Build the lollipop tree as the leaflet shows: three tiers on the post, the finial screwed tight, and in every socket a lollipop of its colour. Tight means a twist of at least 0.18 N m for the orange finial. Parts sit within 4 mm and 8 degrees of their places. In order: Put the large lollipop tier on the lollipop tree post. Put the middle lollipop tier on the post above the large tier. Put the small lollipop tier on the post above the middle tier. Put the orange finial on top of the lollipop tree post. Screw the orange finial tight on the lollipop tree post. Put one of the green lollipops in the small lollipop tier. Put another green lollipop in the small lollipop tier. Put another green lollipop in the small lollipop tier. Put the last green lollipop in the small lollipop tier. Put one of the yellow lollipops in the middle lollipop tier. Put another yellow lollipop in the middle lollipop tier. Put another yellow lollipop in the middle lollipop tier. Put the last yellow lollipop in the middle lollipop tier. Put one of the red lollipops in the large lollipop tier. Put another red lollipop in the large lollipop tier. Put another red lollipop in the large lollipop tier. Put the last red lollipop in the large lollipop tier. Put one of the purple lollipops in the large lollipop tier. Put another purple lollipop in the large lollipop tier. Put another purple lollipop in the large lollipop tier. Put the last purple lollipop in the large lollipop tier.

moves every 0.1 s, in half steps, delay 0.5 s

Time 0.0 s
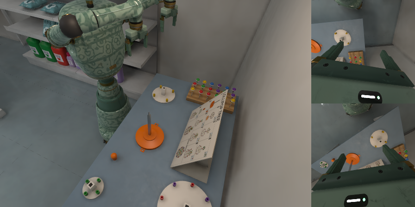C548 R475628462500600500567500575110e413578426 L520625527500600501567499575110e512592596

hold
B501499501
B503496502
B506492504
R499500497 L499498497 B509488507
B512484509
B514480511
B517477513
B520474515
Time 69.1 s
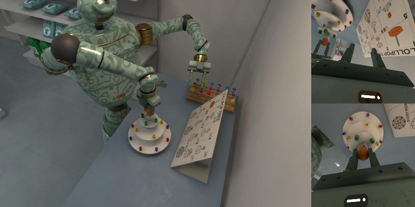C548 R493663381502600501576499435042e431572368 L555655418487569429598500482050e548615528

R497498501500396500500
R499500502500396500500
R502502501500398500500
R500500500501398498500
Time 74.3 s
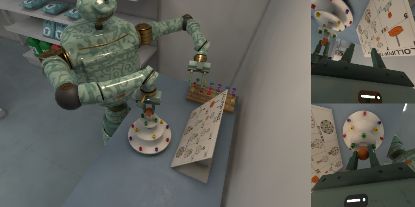C548 R493663381500600499402500522030e428603350 L555655417487569429598500482050e548615528

R500500500503604503500
R500500500503604503500
R500500500502604501500
R500500500502604501500
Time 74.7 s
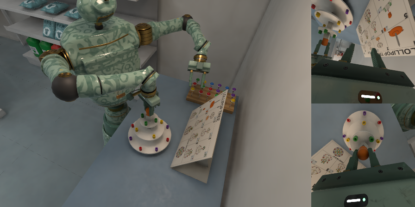C548 R493663381500600499447500585030e428595353 L555654417487569429598500482050e548615528

R498500499502604501500
R498498499500604500500e498482510
R498498499500602500500e497496501
R498498499500602500500e497496501
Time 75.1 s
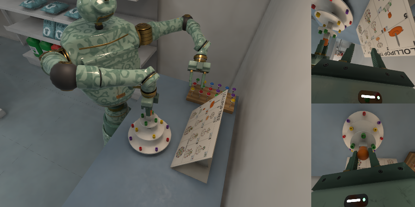C548 R493663381499600501524500597030e429586357 L555654417487569429598500482050e548615528

R498498499500604500500
R498498499500604500500
R496498499500602500500
R496498499499588502500
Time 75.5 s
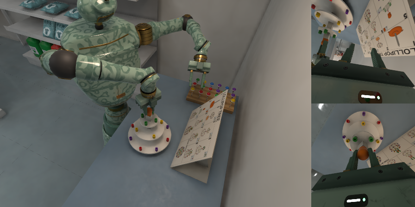C548 R493663382500600501586499551030e429580361 L555655418487569429598500482050e548615528

R496498499499570502500
R496498499499540502500
hold
hold
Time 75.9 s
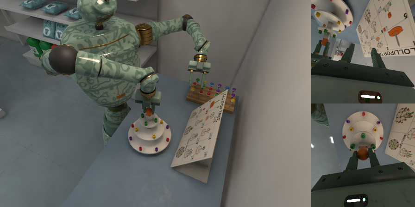C548 R493663382501600501597499475030e430576364 L555654417487569429598500482050e548616528

R496498499499470502516
R496498499500438500500
R496498499500416500500
R497500501500402500500
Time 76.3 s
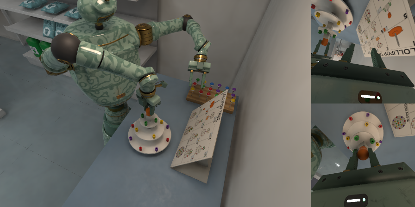C548 R493663382502600500571499430030e431571370 L555655418487569429598500482050e548616528

R501500503500396500500
R502500501500396500500
R500500500500396500500
R498500499500396500500
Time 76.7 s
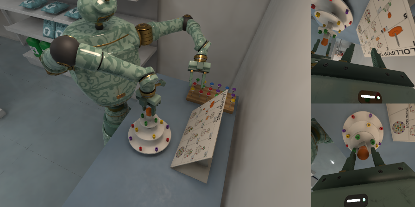C548 R493663381502600501585499447046e430573367 L555655417487569429598500482050e548616528

R500500500500396500500
R499500502500396500500
R499500502500396500500
R500500500500396500500
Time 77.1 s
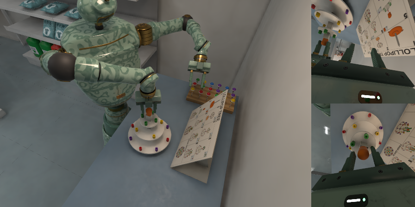C548 R493663381501600501599499511046e429582359 L555655417487569429598500482050e548616528

R500500500501398498500
R499498502501398498500
R500498500498396499500
R499500502498396499500
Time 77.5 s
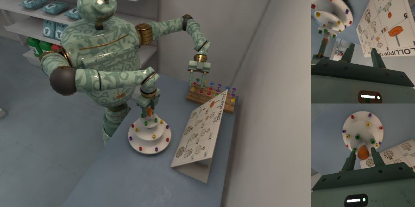C548 R493663381499600502553499585046e428591354 L555655417487569429598500482050e548616528

R499500502500396500500
R498500499500396500500
R498500499500396500500
R499500502500396500500
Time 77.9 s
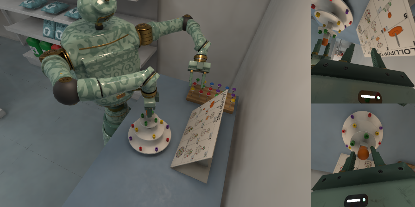C548 R493663381499600501477499597046e428600351 L555655417487569429598500482050e548616528

R499500502501396498500
R500500500501396498500
R500500500500396500500
R500500500498396499500
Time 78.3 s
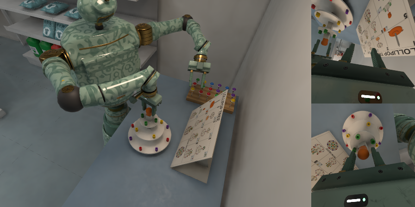C548 R493663381498600499414499552046e429608350 L555655417487569429598500482050e548616528

R499500502499396497500e501542504
R497498501501396498500
R498500499500396500500e505544510
R500500500500396500500
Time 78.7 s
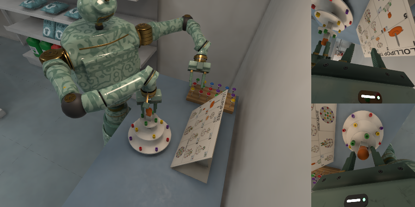C548 R493663381500600499403499475046e429617350 L555655417487569429598500482050e548616528

R500500500500398500500e502524507
R500500500498398499500e499506502
R499500502501396498500e498500499
R499500502501398498500
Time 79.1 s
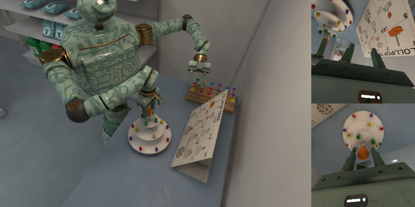C548 R493663381501600499451500413046e429625351 L555654417487569429598500482050e548616528

R500498500500412500500
R500498500500430500500
R498500499500460500500
R498500499
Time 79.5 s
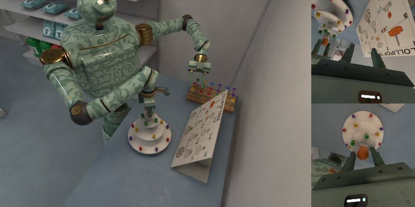C548 R493663381501600499527499404046e430631352 L555654417487569429598500482050e548616528

hold
R500500500500500500460
R499500502500500500460
R499498502500500500460
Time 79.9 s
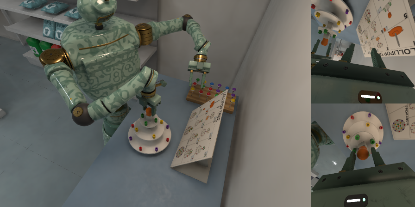C548 R493663381501600501578499437046e430634354 L555655417487569429598500482050e548615528

hold
R501498498498506499500
R501498498498530499500
R501498498500558500500
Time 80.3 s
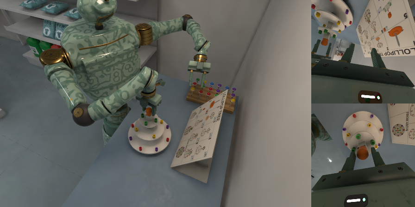C548 R493663381501600501584499446041e430635354 L555655417487569429598500482050e548615528

R500498500500580500500
R500498500500596500500e494466487
R500498500499604502500
R498498499499604502500
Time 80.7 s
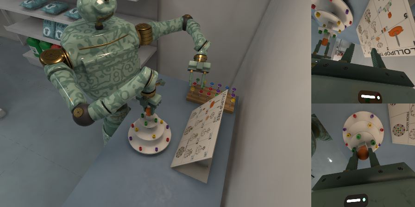C548 R493663381501600501584500445030e430634354 L555654417487569429598500482050e548615528

R498498499499604502500e498460493
R500498500499604502500
R500498500499604502500
R500498500499604502500
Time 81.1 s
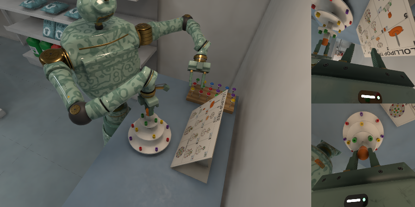C548 R493663381502600500541499409030e429629352 L555654417487569429598500482050e548615528

R500498500501604503500
R500498500501604503500
R500498500501604503500
R500498500499604502500
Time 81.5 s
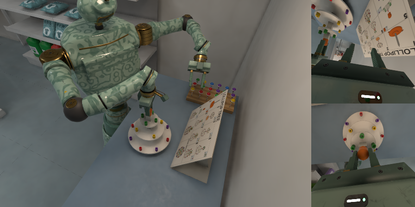C548 R493663381502600499473499404030e428620350 L555655417487569429598500482050e548615528

R500498500499604502500e504464508
R500498500501604503500
R500498500501602503500
R500498500501602503500
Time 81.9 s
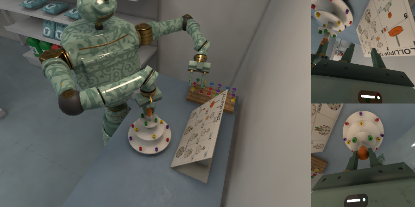C548 R493663381501600499408500462030e428610350 L555654417487569429598500482050e548615528

R500498500501604503500
R500498500501604503500
R500498500501604503500
R498498499501604503500
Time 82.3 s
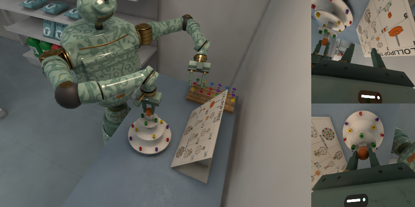C548 R493663381500600499405500530030e428602351 L555654417487569429598500482050e548615528

R498498499501604503500
R498498499502604501500
R498498499502604501500
R498498499502606501500
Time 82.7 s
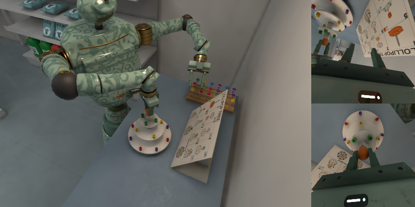C548 R493663381500600499463500593030e428593353 L555654417487569429598500482050e548615528

R498498499502606501500e501476515
R498498499502606501500e499492504
R498498499500608500500e497496501
R498498499500606500500
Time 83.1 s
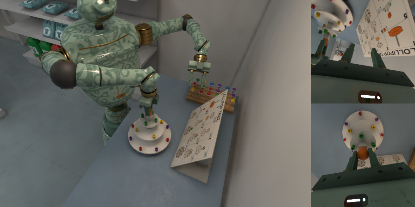C548 R493663381499600500540500592030e429585357 L555655418487569429598500482050e548615528

R497498501500592500500
R497498501500574500500
R497498501499544502500
hold
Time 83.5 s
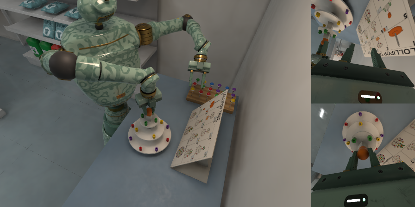C548 R493663381500600502593499538032e429580361 L555655417487569429598500482050e548615528

R498498499500506500500
hold
R498498499500502500515 L500498500500498500500
L504500501503498499500
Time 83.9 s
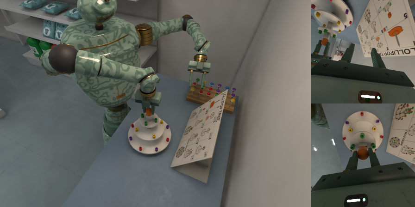C548 R493663381501600501596499472031e430576364 L555655417487569429598500482050e548616528

R498496499 L511502506507496498500
R497484501500502500500 L528514512515490499500
R497464501 L544526520522484497500
R498436499 L553534525529480498500
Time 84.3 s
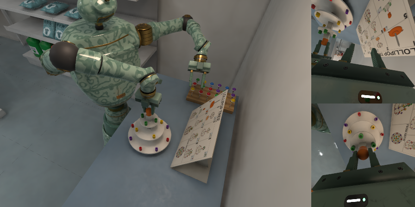C548 R493663381501600501594499466030e430575365 L555655417487569429598500482050e548616528

R495416496 L556538527530478498491
R483426488 L557538531530478498500
R470446477 L557536537532478499500
R451472459 L555534543532478501500
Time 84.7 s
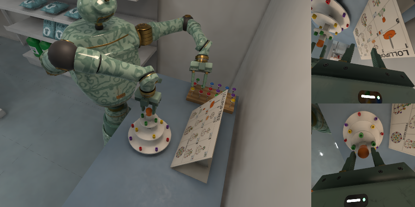C548 R492661381501600501594499465045e429574365 L560657419491575434599501488050e548615527

R434490447 L554534545531478503500e513494477
R422504438 L556536546532478505500e514492473
R417514434 L558540546532480505500e516494467
R416518432e415524452 L560548545531480507500e516498461
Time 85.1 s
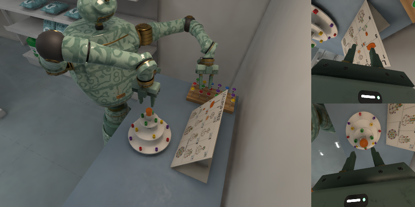C548 R491647380502600501594499465045e423567366 L570664425500586449600501502041e551615523

R418516432e411536451 L564554542530478506500
R418518432 L560560539527480508500
R416518432 L552560533523484508500
R418516432e410544472 L533548520514490503500
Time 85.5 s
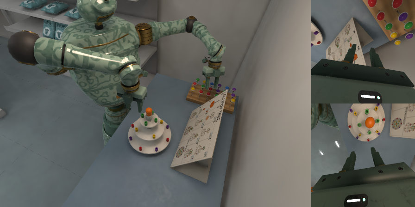C548 R475644367502600501594499465045e409565359 L584673436505597474598501520041e553614518

R416518433e409552476 L512536507
R416518432e414554484 L500518500
R416518432e419556490
R417516434e424552498 L499500502
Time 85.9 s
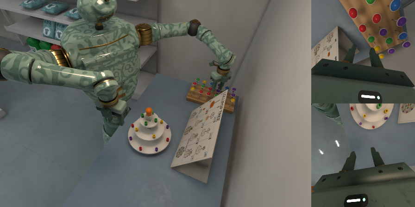C548 R458648352502600501594499465045e390571350 L598685445501600496594501535041e557615508

R424516439e434552502
R441512451e453544502
R461508467e471522504
R482504485
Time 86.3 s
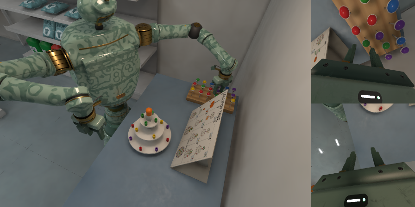C548 R442651340502600501594499465045e370582345 L601692447500600500593500538041e558617503

hold
hold
R498500499
L500500500
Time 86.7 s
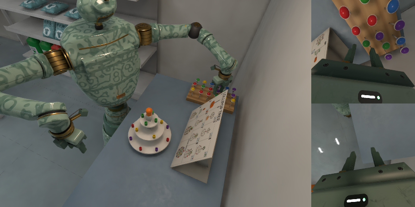C548 R425654326502600502594499465045e356593345 L600692447501600500593500538041e558617503

L505508504
L509518510
L509534510499500502500
L506546506
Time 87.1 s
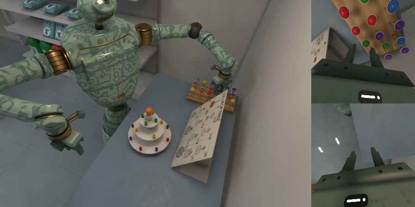C548 R424655325501600501594499465045e354594345 L601692447500600500593500538041e558617503

L503540503
L500526500
L500514500
hold
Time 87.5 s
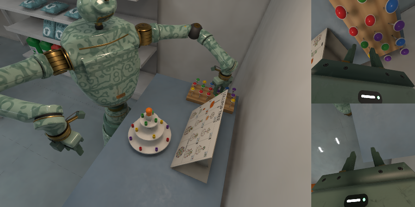C548 R423655325501600501594500465045e354594345 L602694448500600500593500538041e558617503

hold
L497498501500500500482
hold
hold
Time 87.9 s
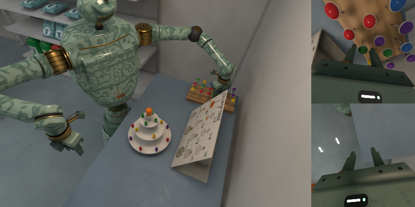C548 R423655325501600501594500465045e354594345 L602703449499600500593500537041e558620501

hold
L500496500
L500484500
L500470500
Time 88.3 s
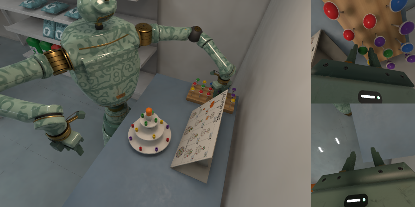C548 R423655325501600501594500465045e354594345 L602703449500600500593500537026e558621500

L496446499
L491428495
L478426484500502500500
L459434472502504501500e500476506
L440444461502506501500e499476504
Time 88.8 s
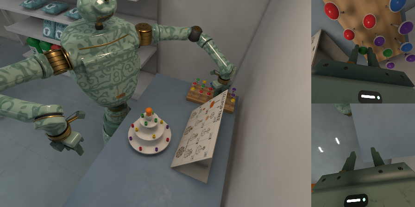C548 R423655325501600501594500465045e354594345 L602701449500600500593500537026e558620501

L424452456500510500500e499480502
L414462454500512500500
L407474456502514501500
L408478454502514501500
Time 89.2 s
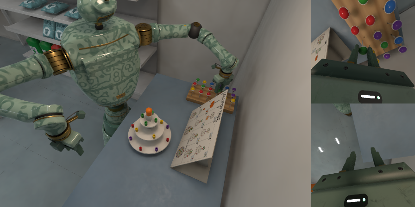C548 R423655325501600501594500465045e354594345 L600688447500600500593500537026e558616504

L408478454500516500500
L408474454500518500500
R499498502 L408470454500518500500
L411468453500518500500
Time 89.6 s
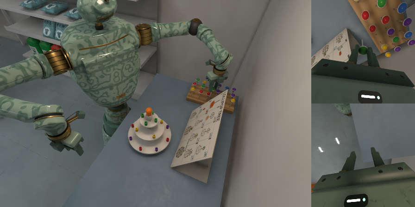C548 R423655325501600501594500465045e354594345 L585677438501600500595499531026e558612505

L411468453501520503500
L413466454501520503500e499468438
L413466454500520500500e496464435
L413466454498522499500
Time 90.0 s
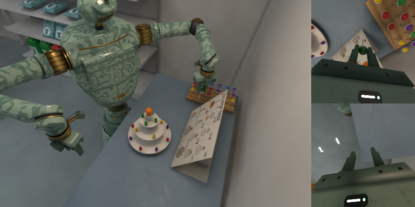C548 R423655325501600501594500465045e354594345 L565672428502600500598498520026e559609500

L414466454500522500500
L414466454500522500500
L413468452500522500500
L413470454500524500500
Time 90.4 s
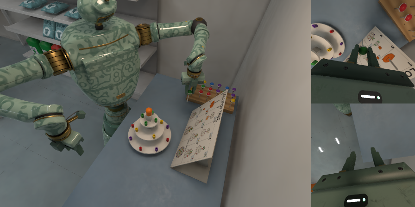C548 R423655325501600501594500465045e354594345 L546665417502600500600498505026e559604488

L413470454497524501500
L414472456497526501500
L417476458498526499500
L430486464500520500500
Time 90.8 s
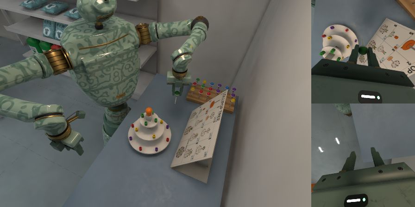C548 R423655325501600501594500465045e354594345 L530659408503600500600497491026e556596472

L449496475499514502500
L474510489
L494518498
L501514503
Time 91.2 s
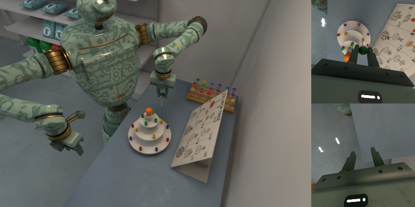C548 R423655325501600501594500465045e354594345 L508651396503600499596497471026e549590455

hold
hold
L500500500
hold
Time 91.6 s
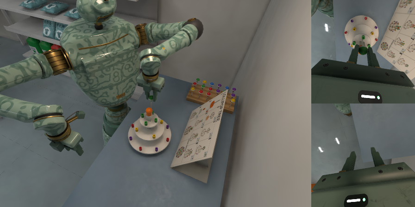C548 R423655325501600501594500465045e354594345 L497651390503600499592497460026e543589445

L504508499498500499500
L508516501
L506518502498500499500
L502518501
L500518500
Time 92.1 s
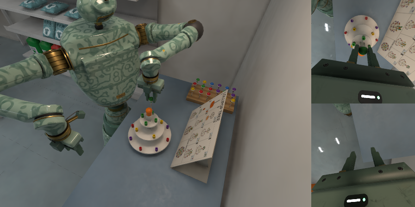C548 R423655325501600501594499465045e354594345 L497653390503600498592497460026e544590445

L497520501
L499518502
L500514500
L500506500
